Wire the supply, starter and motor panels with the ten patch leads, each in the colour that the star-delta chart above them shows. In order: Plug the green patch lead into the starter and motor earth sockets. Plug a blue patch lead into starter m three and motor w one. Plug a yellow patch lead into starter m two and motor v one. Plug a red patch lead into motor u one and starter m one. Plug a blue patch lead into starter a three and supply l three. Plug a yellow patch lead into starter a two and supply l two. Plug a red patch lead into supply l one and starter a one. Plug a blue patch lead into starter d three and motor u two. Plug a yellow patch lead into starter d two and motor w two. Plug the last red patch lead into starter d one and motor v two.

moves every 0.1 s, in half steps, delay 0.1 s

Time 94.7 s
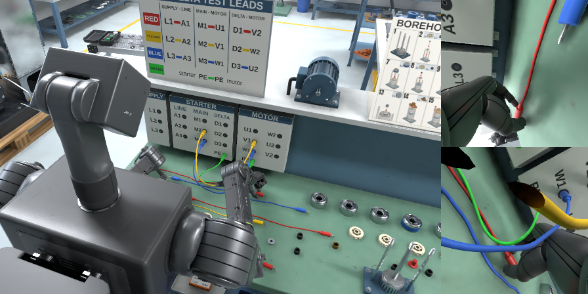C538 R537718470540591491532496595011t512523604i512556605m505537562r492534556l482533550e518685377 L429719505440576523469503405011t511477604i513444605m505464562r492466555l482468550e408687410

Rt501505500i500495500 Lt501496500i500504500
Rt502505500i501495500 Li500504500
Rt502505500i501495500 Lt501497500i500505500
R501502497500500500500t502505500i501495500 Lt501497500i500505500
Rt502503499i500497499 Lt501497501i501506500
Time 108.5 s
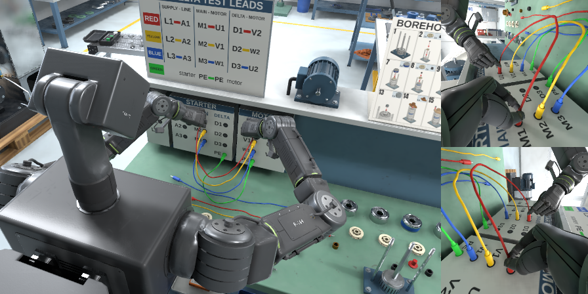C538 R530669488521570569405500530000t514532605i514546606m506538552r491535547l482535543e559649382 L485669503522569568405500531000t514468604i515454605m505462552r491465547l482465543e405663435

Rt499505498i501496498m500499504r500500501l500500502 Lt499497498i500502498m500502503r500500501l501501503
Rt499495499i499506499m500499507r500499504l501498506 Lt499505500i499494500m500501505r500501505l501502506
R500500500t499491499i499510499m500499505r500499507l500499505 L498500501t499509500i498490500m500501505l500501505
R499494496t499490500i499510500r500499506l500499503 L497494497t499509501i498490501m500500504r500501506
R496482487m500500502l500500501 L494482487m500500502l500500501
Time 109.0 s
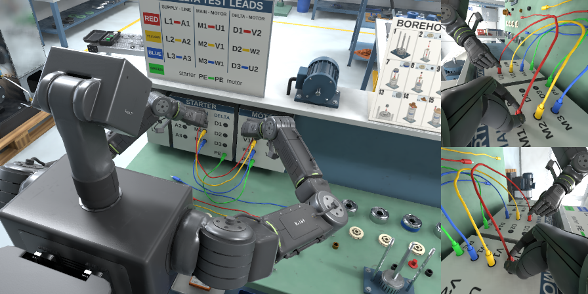C538 R530669488522570568405500530005t513526604i513552605m506537559r491534552l482533548e560649382 L485669503522570568405500531006t513474604i513447605m505463557r492466552l482467548e404663434

R494472468t500497500i500502500r500500502l500500501 L485472473t500502500i500498500m500500502r500501503l500500501
R497470446 L472470454m500500502l500500501
R506484429501506502500t500501500m499500502l500500501 L462484443499494496500r500500501l500500501
R526514420500518506500 L455512441496484493500m500500502l500500501
R545542420498530513500l501500501e543516412 L457542447491474490500
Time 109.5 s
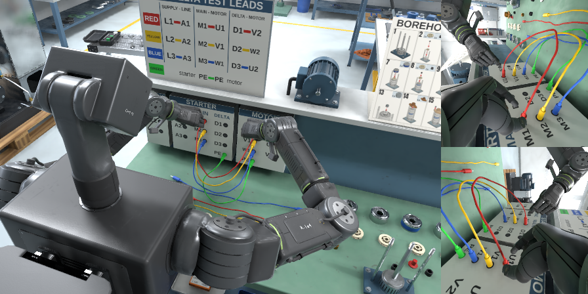C538 R530665479523569568405499532011t512522604i513556605m505537561r491534555l481533549e564648376 L481665496522569569404501529012t513478604i513444605m506463560r492467555l482467549e399665433

R560564427497538518500m500500501 L461564458487468487500m500500502
R567576436498544520500 L465576465487464485500e479564435
R567578442500546519500 L469580470489462485500
R564578445501546516500 L472578473489460487500
R559572449502548514500 L473572475492460490500
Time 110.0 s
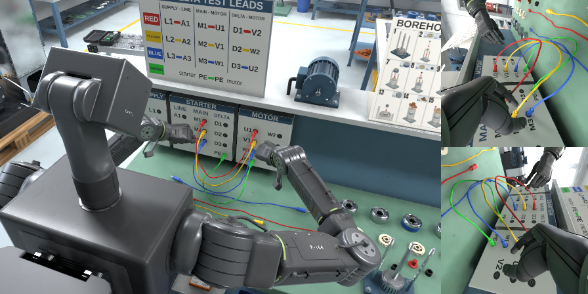C538 R543679465532573560419489558011t512523604i513556605m505537562r491534555l482533550e571653358 L473679488512573567401512505012t513478604i513443605m506464562r492466556l482467550e391677422

R553566455501548510500 L476566478495458491500
R548558459502550506500 L479560480498458494500
R543554465501550504500 L481554481501458496500
R539550466503552501500 L484550482501456496500
R538548468504552501500 L484546484501456497500
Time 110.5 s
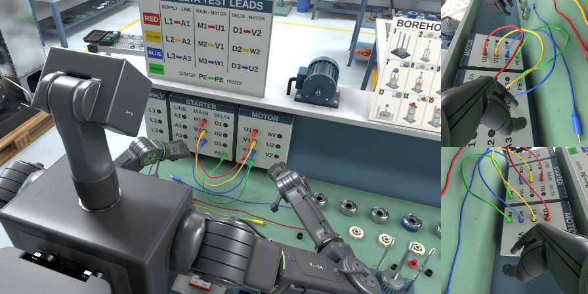C538 R555692456546575547444483581011t512523604i513556605m505537562r491534555l482533550e569662346 L468692484497575566404517476012t513478604i513443605m506464563r492466556l482467550e393687408

R538546468504552499500 L484546484501456497500
R536546469502552499500 L484546484502456499500e537526446
R536546469502552499500 L484546484504456499500e528518457
R537546471502552499500 L485546486504458499500e521512468
R537546473502552499500 L485546486501458497500e520510477
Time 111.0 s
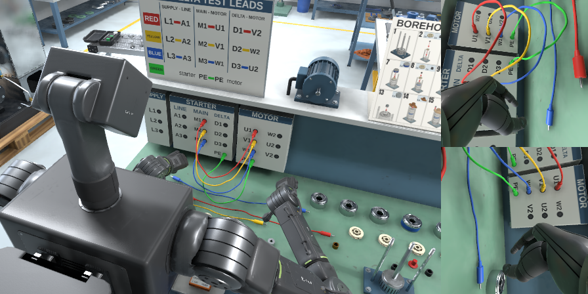C538 R563702449559575530476481595011t512523604i513556605m505537562r491534555l482533550e561673342 L464702481478575562417519448012t513478604i513443605m506464563r492466556l482467550e400694396

R534542482500552500500 L489542493500458500500e527504493
R527536499494550500500 L496536506495458504500e542498511
R518528515487548500500 L504526520492460507500
R512520530484544501500 L509520528489462510500
R506514532484540501500 L511516528489468510500
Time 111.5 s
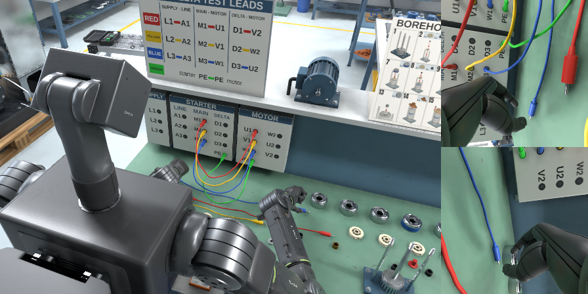C538 R570710447565576505511484598011t512523604i513556605m505537562r491534555l482533550e551682346 L463710482460576551435516426012t513478604i513443605m506464563r492466556l482467550e407694394

R503510528485532501500 L509510522490474508500
R500504519490522501500 L507504515494482506500
R497500511 L503500508
hold
hold
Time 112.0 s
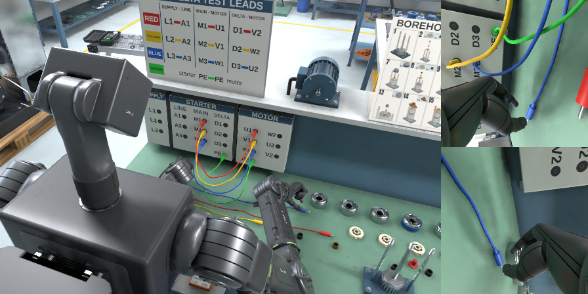C538 R571712452563577488529492595011t512523604i513556605m505537562r491534555l482533550e544683359 L464712485449576540447509416012t513478604i513443605m506464563r492466556l482467550e418691399

R497498499
hold
L497500499
R498504501496502499500 L497508499496502501500
R498512501492502501500 L497516499492502503500
R496520501 L497522499491504503500
R498524501494500502500 L498524501
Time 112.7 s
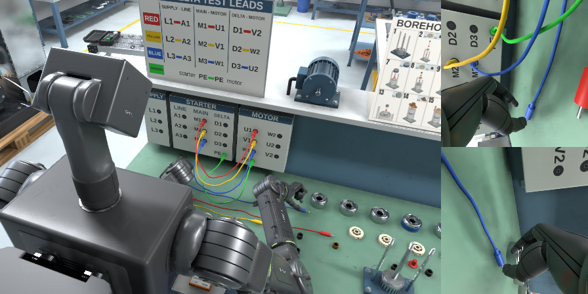C538 R571713452563576486530494595011t512523604i513556605m505537562r491534555l482533550e543683361 L464713485448576539446507416012t513478604i513443605m506464563r492466556l482467550e418691399

R497524499 L497526499
R499524498 L497526499
R497518499 L499518498
hold
hold
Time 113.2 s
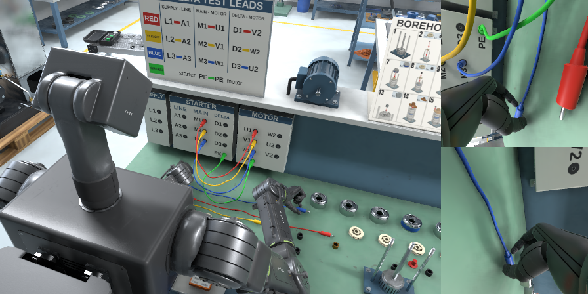C538 R571718452562576484530496595011t512523604i513556605m505537562r491534555l482533550e542684362 L464718486448577538445504417012t512478604i513443605m506464563r492466556l482467550e418691399

Rt501501500i500499500 L497502499t501499500i500501500
Rt502504500i500496500 Lt502496500i500504500
Rt502504500
Ri500496500 Li500504500
Rt501504500i500496500 Lt502496500i501505500
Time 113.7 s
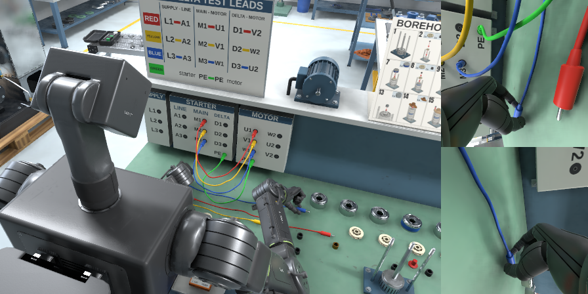C538 R571719452562576484530496595007t511525604i513554605m505537562r491534555l482533550e542684362 L464719485448577538445504417008t511475604i513446605m506464563r492466556l482467550e418691399

Rt501504500i500495500
Rt502504500i501495500 Lt502496500i501505500
Rt502504500i501494500 Lt501496501i500506500
Rt502502500i501496499 Lt501496500i501507499
Rt501507498i501492497m500500499r500500499l500500499 Lt501498499i501505498
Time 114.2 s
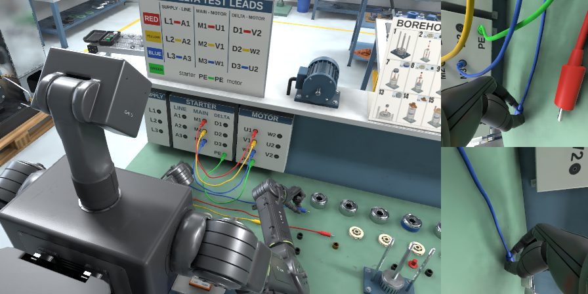C538 R571718452563576484530496595003t512528605i513551606m505537562r491534555l482533550e542684362 L464719485448577538445504417003t511472605i513449607m506463563r492466556l482467550e418691399

Rt502511496i502488495m500500497r500500497l500500498 Lt502494497i502509496m500500498r500500498l501500499
Lt502489496i502513495m500500497l501500498
Rt502512496i502488496m500500497l501500498 Li502512496r500500497
Rm500500497r500500498l501500498 Lt502489497m500500497l500500498
Lm500500497r500500498l500500498
Lr500500498
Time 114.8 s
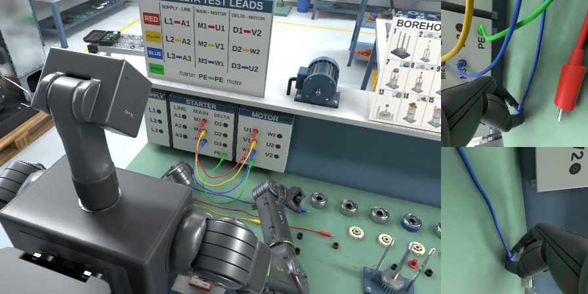C538 R571719452563576484530496595001t512529604i513550606m505537558r492534552l482533547e542684362 L464719486448577538445504417002t512471604i513451605m506463559r492466553l482467547e418691399

Rm500500497r500500498l500500498 Lm500500497r500500498l501499498
hold
Lm500500497r500500498l500500498
R497490497502500499500m500500498r500501498l500501498 L497492497502500499500
R496470493509500497500 L498470494509500495500
R489446480515500495500t502510497i502490497m500501498r500501498 L495446478514502491500t502492498i502510497m500499498r500499498l500499499
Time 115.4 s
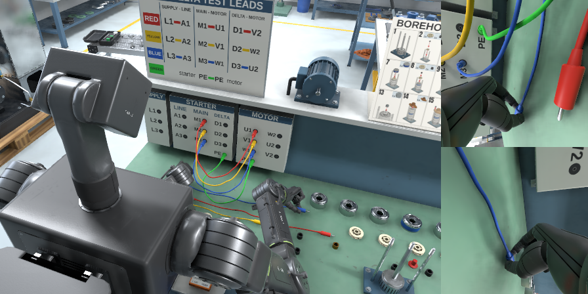C538 R571718452563576484530495595001t511529604i513549605m505537554r492534549l482534544e542684362 L464718485448577538445505417002t512471604i513451605m506463554r492467549l482466544e418691399

R479426454517498494500t501506498i501493498r500501499 L488428451515506489500t501495498i501506498
R469420426515494495500i501494498m500500501r500501500l500500501e517512423 L479422425512512492500m500500501r500499500l500499500
R462422403511492496500t501507498i501492497e496524406 L472422402508518493500t501493498r500499500
R459426389506490498500t501509498e469534401 L468426391505520496500t501492498i501507498
R457430384504490499500t502510497i502491497e446540400 L464430385503522497500t501491497i501508497m500500499
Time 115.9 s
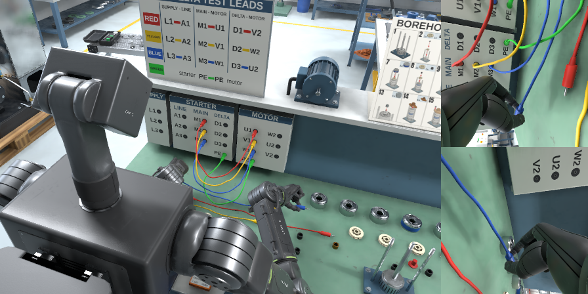C538 R566704440565576495526484595002t512528604i513549605m505537554r492535548l482534544e544686349 L461704473457576548440515422003t512472604i513451605m506463555r492465548l482465544e411695392

R449434397501486497500t502511497i502490497m500500499r500501499l500500499e426540411 L464436396504524499500t501490497i501510497r499499499
R429444425501478496500t502512496i502488496e408540433 L460446418503528501500t502489497i502511496l500500499
R408458465499468492500i501488496l500501499e395538463 L461460452504532505500t501489497e434498473
R392474506499460490500e401532493 L462476487504536507500m500499499e436494490
R384486538499456490500 L465488514507536508500
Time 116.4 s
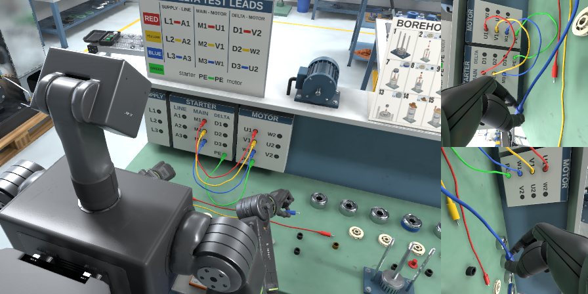C538 R552692425566574507510483598001t512529604i514549606m505537553r492536547l481535543e529694333 L454693457467575558426517436002t512472604i514451605m506463553r491464548l482465543e397697382

R381492554501454489500 L467492528506536506500
R380494559501452489500 L468494532506536506500
R378496559499452492500 L468494532506536506500
R378496557499452492500 L468496532506536506500
R378496559499450492500e509494552 L467496534506536506500
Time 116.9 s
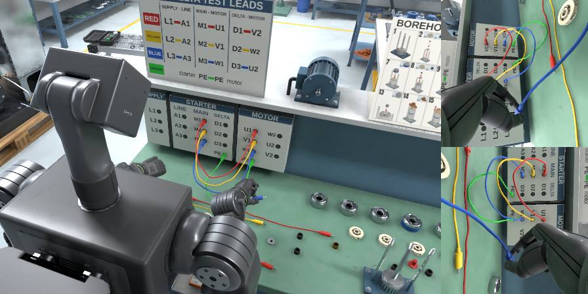C538 R528691437566570528476484596001t512529604i514549606m505537553r492536547l481535543e520697338 L448691463480570568411515458003t512472604i514451605m506462553r491464548l482465543e381693386

R379496561499450492500e513492557 L469496533506536506500
R379498561499450492500e513490563 L467494534506536506500
R381496560500450494500e524482574 L469496533506536506500
R383496560500450494500e524478578 L469494533506536506500
R383496562500450494500e526470586 L470494535504536507500
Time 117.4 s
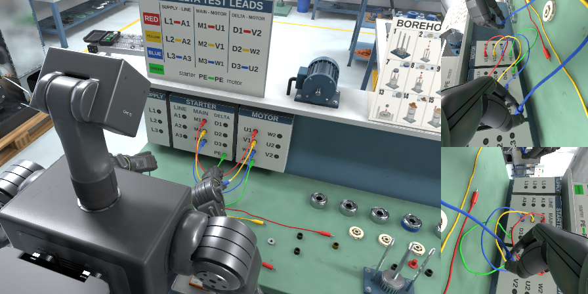C538 R502690451557566549445487582001t512529604i514549606m505537553r492536547l481535543e521695350 L442691471495567574402512483003t512472604i514451605m506462553r491464548l482465543e363681394

R386498563499450492500e523464594 L471494539504536507500
R391498572496450495500e512458599 L473496547502536506500
R399500584492452496500e497452604 L478496560498534507500
R412498597489456497500e486442610 L483496575494530508500t503489496r500499499
R426498609485460501500 L490496592490528509500
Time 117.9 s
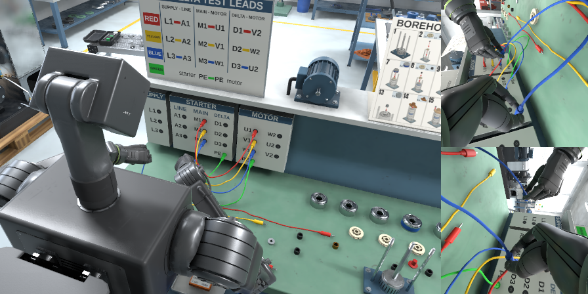C538 R479690467542564564420493559001t512529604i514549606m505537553r492536547l481535543e523688369 L438690481511566575401507508003t512472604i514451605m506462553r491464547l482465543e351664405

R440498619482462502500 L498496602486526509500
R448498624480466502500 L505496606484524509500
R457496618480468504500e466390612 L510494600484522509500
R464494602482474504500e468384601 L511494585486520509500
R479494583487480504500e470392582 L512494568489516506500
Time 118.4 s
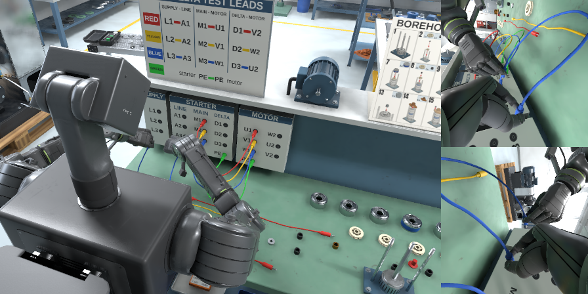C538 R466691492525573563407499538001t512529604i514549606m505537553r492536547l481535543e517671393 L437691502518574565403501525003t513472604i514451605m506462553r491463547l482465543e360658421

R494496563e473410559 L513498551493510504500
R506498549e474430542 L513500540496506501500
R511500541498498501500e474440530 L514502535
R512500530e476456523 L511502528t502490497i501508497
R510498518 L508502516t502489497i501509497
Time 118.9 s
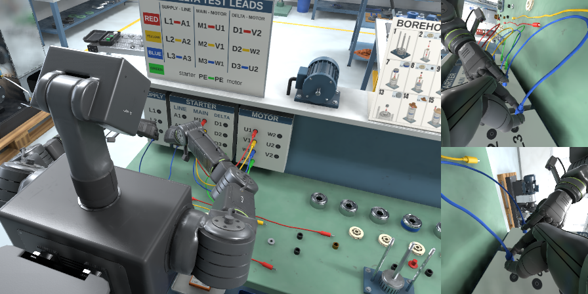C538 R464691505520576561405500531001t512529604i514549606m505537553r492536547l481535543e512654406 L440691513521577560405501531003t513472604i514451605m506462553r491463547l482465543e373657430

Rt502510497i501490497 L504498507t501490497i501508497
Rt502506498i501493498 Lt501494499i500505499
Rt501505499i500494498m500500501r500499501l501499501 Lt500495499i500504499m500501502r500501501l501500501
Ri501494498m500500502r500499502l501499502 Lt501495499r500501502l501500502
Lm500501503
